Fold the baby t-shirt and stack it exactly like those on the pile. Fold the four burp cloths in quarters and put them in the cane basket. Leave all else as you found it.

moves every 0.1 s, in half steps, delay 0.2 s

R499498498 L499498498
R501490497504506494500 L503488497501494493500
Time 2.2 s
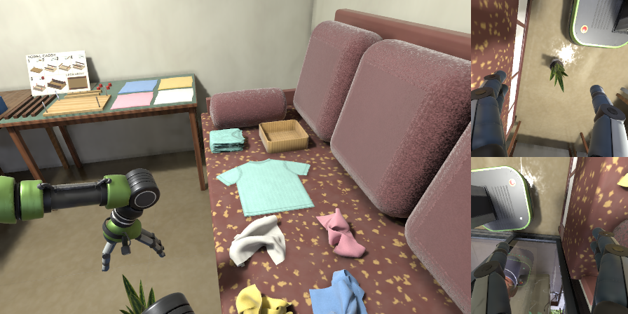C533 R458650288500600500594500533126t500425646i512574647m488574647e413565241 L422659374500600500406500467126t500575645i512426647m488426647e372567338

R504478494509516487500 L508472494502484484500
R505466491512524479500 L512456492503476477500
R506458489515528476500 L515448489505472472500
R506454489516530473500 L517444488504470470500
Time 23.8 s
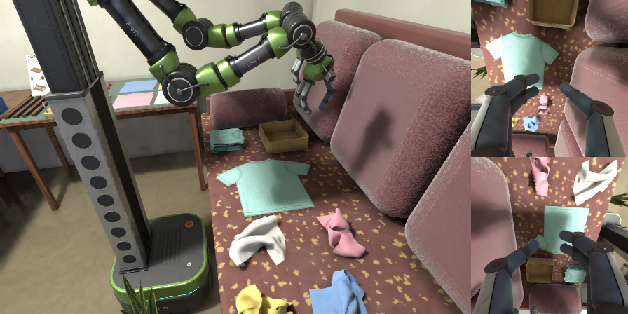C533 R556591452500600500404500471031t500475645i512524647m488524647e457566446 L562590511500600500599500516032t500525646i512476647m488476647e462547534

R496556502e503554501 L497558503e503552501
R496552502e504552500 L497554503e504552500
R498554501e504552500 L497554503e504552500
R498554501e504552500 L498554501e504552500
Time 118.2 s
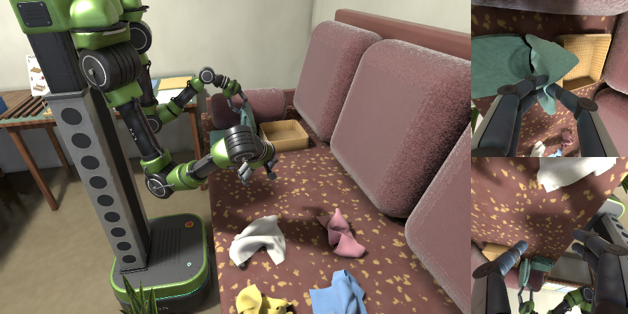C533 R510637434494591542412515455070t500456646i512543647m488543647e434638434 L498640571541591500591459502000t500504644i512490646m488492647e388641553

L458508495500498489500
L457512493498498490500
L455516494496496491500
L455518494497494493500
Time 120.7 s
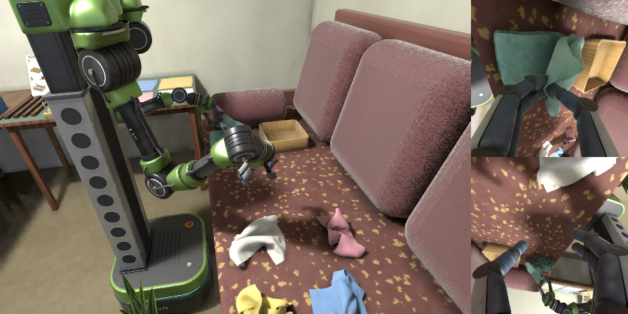C533 R510637434494591542412515455070t500456646i512543647m488543647e434638434 L471654567551586502585449510000t500504644i512490646m488492647e345625540

L474526496
L477526497
L477528497500498500500
L477528497500496500500
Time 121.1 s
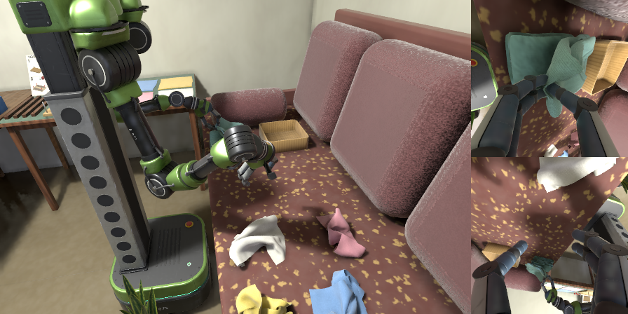C533 R510637434494591542412515455070t500456646i512543647m488543647e434638434 L466659566550586504586450509000t500504644i512490646m488492647e340621539

L477528497500496500500
L477528497500496500500
L479528498
L479526498500498500500
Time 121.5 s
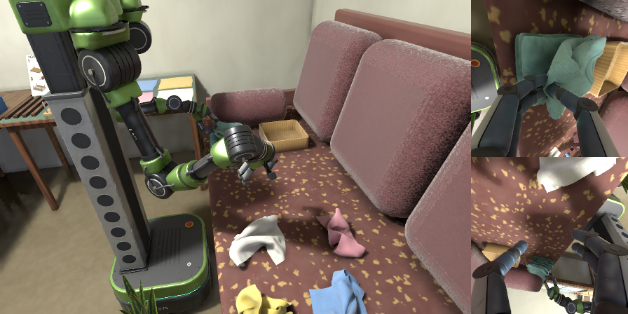C533 R510637434494591542412515455070t500456646i512543647m488543647e434638434 L463663565550587505586450510000t500504644i512490646m488492647e337619539

L484518498500498500500
hold
hold
hold
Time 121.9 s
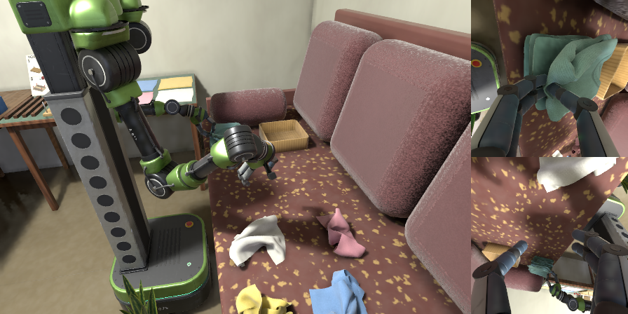C533 R510637434494591542412515455070t500456646i512543647m488543647e434638434 L460667565550586506586450511000t500504644i512490646m488492647e334617539

L498502501
hold
hold
L496502500501500502500
L493502499500502504500
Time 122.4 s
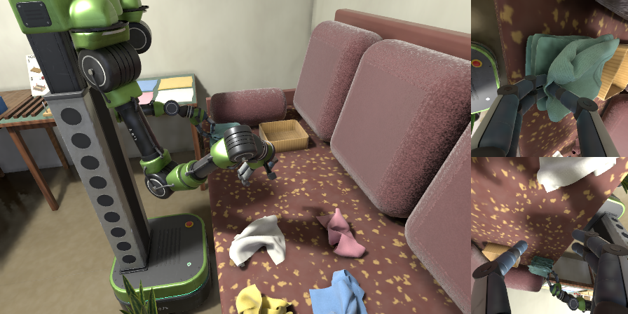C533 R510637434494591542412515455070t500456646i512543647m488543647e434638434 L460668565550586506586450511000t500504644i512490646m488492647e334617540

L488502499501504506500
L488502499501506506500
L488502499
hold
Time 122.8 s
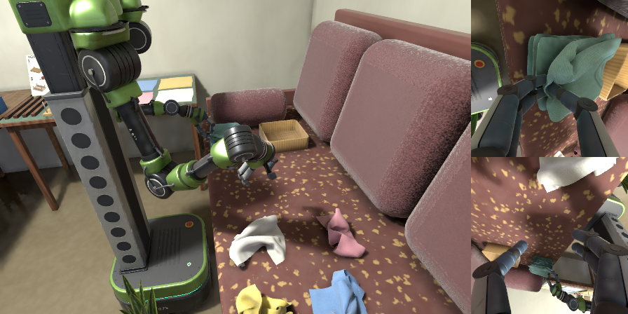C533 R510637434494591542412515455070t500456646i512543647m488543647e434638434 L459668565548588506587452510000t500504644i512490646m488492647e334616539

hold
hold
hold
hold
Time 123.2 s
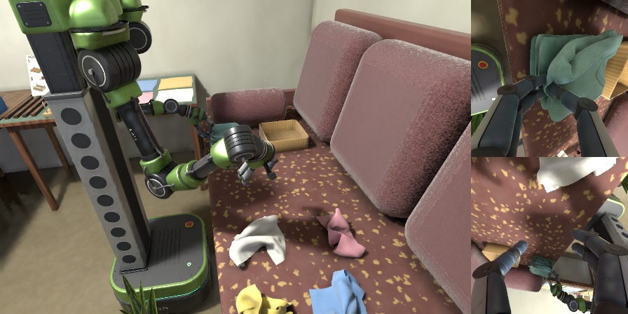C533 R510637434494591542412515455070t500456646i512543647m488543647e434638434 L458668565547588505588452509000t500504644i512490646m488492647e334616537

hold
Lt500485491i500512494m500515492
Lt500510500i500492500m500492499
Lt500532502i500472501m500474500
Lt500538502i500473501m500467500
Lt500532501i500474500m500471500
Lt500515499i500487499m500485499
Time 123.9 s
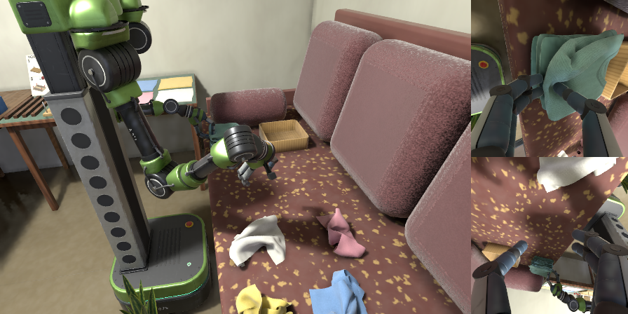C533 R510637434494591542412515455070t500456646i512543647m488543647e434638434 L458668565547588505588453509041t500529646i512470647m488472647e334616537

hold
Lt500501500
hold
hold
L498498501
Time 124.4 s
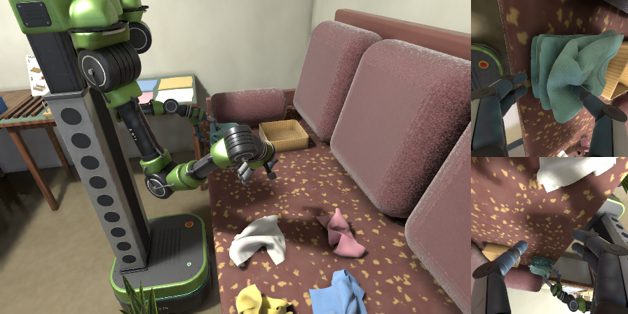C533 R510637434494591542412515455070t500456646i512543647m488543647e434638434 L458668565547588505588453509070t500544645i512457646m488457647e334616537

L498496501
L498494501
L498492501
L498492501
L498492501
L498492501
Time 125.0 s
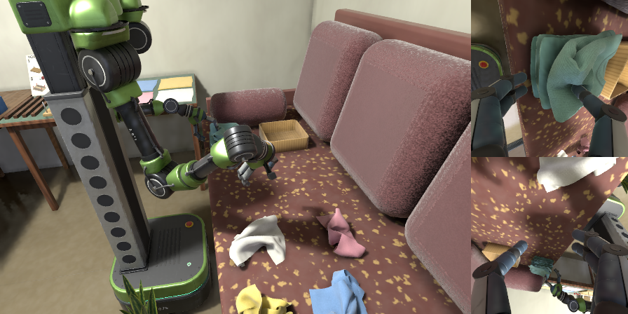C533 R510637434494591542412515455070t500456646i512543647m488543647e434638434 L458667565547588505588453509070t500544646i512457646m488457647e334616537

L498490501
L498490501
L498492501
L497492499
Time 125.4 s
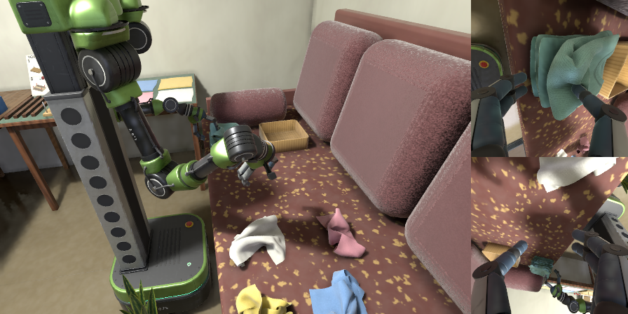C533 R510637434494591542412515455070t500456646i512543647m488543647e434638434 L458666565547588505588453509070t500544646i512457646m488457647e334616537

L497492499
L510474502501504506500
L528450505504510514500
L551434510506516519500
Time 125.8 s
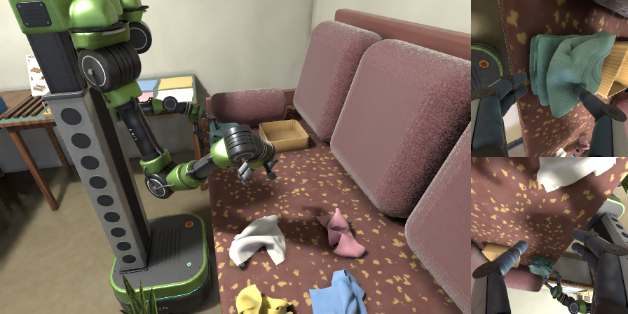C533 R510637434494591542412515455070t500456646i512543647m488543647e434638434 L458664564547588505588453509070t500544646i512457646m488457647e334616537

L566436514513518523500
L575442516515520524500
L577442515517522523500
L575442516519522522500
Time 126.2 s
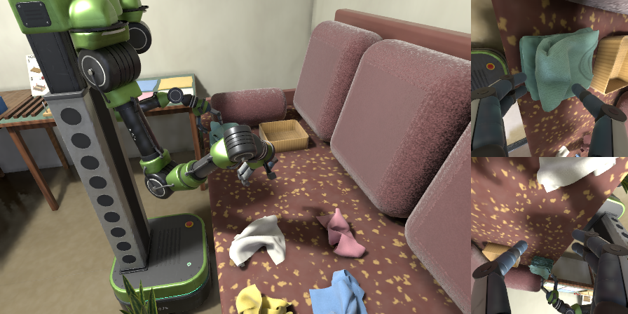C533 R510637434494591542412515455070t500456646i512543647m488543647e434638434 L464656565540592505592460501070t500544646i512457646m488457647e343624540

L573444515521524521500
L571450516522524521500
L571452516522524521500
L569452517522522519500
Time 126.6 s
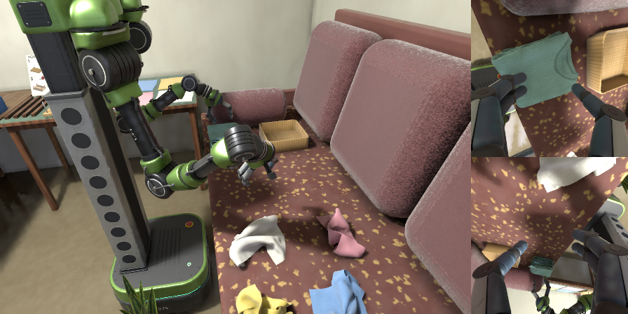C533 R510637434494591542412515455070t500456646i512543647m488543647e434638434 L477648568529595511595473486070t500544646i512457646m488457647e368637549

L568450515522522519500
L553462511517516514500
L532476507510510508500
hold
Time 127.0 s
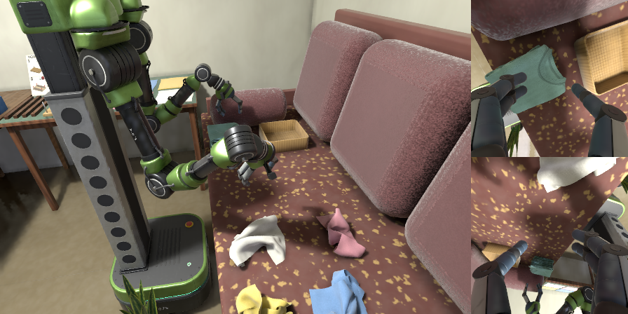C533 R510637434494591542412515455070t500456646i512543647m488543647e434638434 L489639571519596521594488469070t500544646i512457646m488457647e397642555

L501494502501502502500
hold
hold
hold
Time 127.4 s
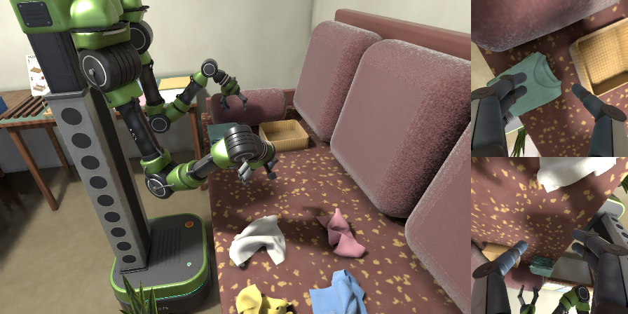C533 R510637434494591542412515455070t500456646i512543647m488543647e434638434 L492637572517596523594491466070t500544646i512457646m488457647e401642555

R508518470489490494500t500506500i500494500m500494500 L529512476500510500500t500494500i500506500m500506500
R519536441480482489500t500512500i500488500m500488500 L557522452501518502500t500488500i500512500m500512500
R526550416471474485500t500512500i500488500m500488500 L580528429501526502500t500488500i500512500m500512500
R529554408468470484500t500512500i500488500m500488500 L585530416501528502500t500488500i500512500m500512500
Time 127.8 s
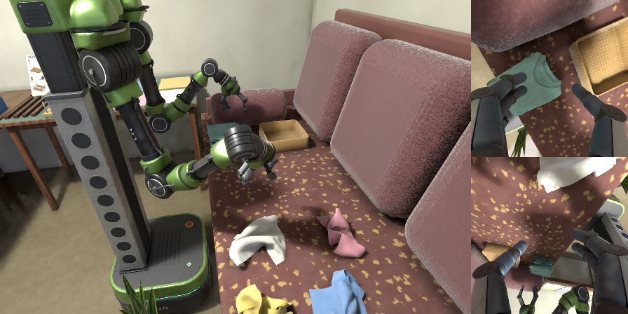C533 R511639432494592539413514452064t500459646i512540647m488540647e435638433 L494638570517596523593492464064t500541646i512460646m488460647e403641556

R528554406468468482500t500502500i500499500m500499500 L581530408499528503500t500495500i500504500m500504500
R526552407468468482500t500508498i500494499m500494499 L577528404498528501500t500492498i500506499m500506499
R522550409470466483500t500504500i500496500m500496500 L572528402498528501500t500496500i500503500m500503500
R521548411470466483500t500505500i500495500m500495500 L568528397500528500500t500496500i500505500m500505500
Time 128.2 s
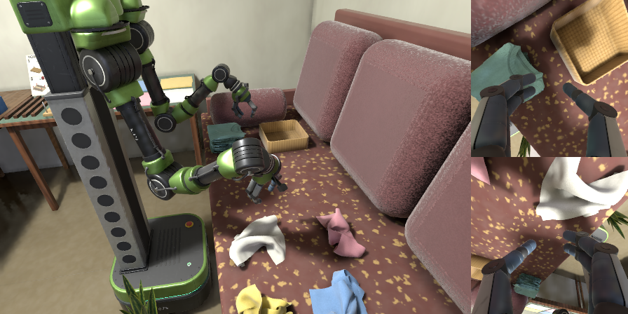C533 R516648417497597522424512437043t500470646i512529647m488530647e438637430 L508643557519596521586494450040t500529646i512471647m488471647e413640554

R519544412471464485500t500501500i500499500m500499500 L561526393500528500500i500501500m500501500
R518544415471462485500t500511497i500492498m500491498 L556524391500528500500t500488497i500509498m500509498
R517542417474462486500t500501500i500498500m500498500 L550524387498528501500t500499500i500502500m500502500
R516538425476462485500t500505499i500496499m500496499 L545522385499526503500t500495499i500504500m500504500
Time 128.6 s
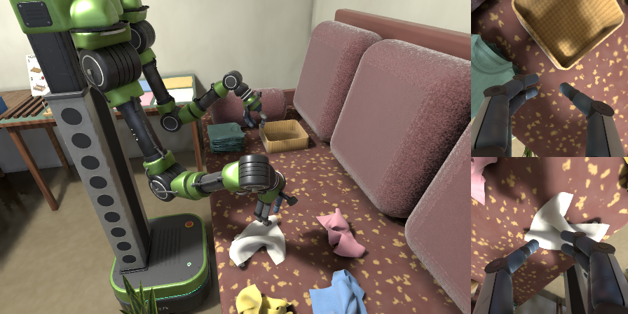C533 R520656402504600506438507422033t500475645i512525646m488525646e440635427 L519648540521596518578495437031t500524645i512475646m488475646e421638551

R511526447482472489500t500496502i500502501m500502501 L539522382499526503500t500506501i500498501m500498501
Rt500497501 L531520380498526501500t500504501
L526520378500526500500
L520518379500526500500
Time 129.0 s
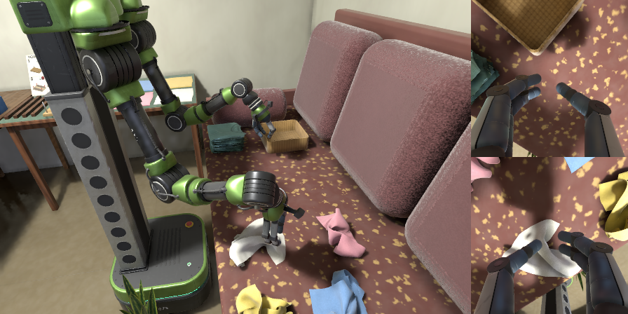C533 R522662390511599496455501411026t500478645i512522646m488522646e441634424 L527652521522596515568497426025t500521645i512479646m488479646e428636545

R499498503500500500500 L515518377500526500500
L510518377498524501500
L503516376499524503500
L499514376499524503500
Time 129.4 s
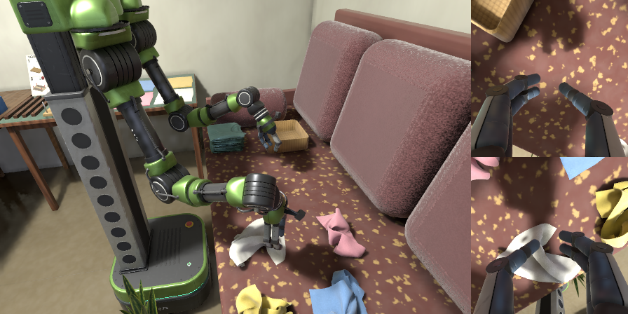C533 R523662390511599495456500410029t500476645i512523646m488523647e441634424 L530655501523596513556497417029t500523645i512477646m488477646e433632538

L491514374500524500500
L485514375500524500500
L479512376500524500500
L475510377499524503500
